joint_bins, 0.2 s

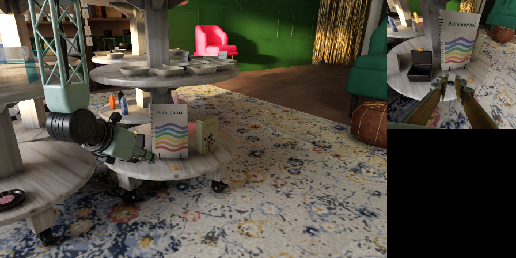R joints -58 104 82 -147 57 4, 610 626 233, 74 30 -61, 38 -93 0, 22. Torso joints 79. Base. Camera 209 -121 646, 59 72 -35, 77 -64 -1

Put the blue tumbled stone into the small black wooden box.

127 121 132 120 123 124 18 128 128 128 128
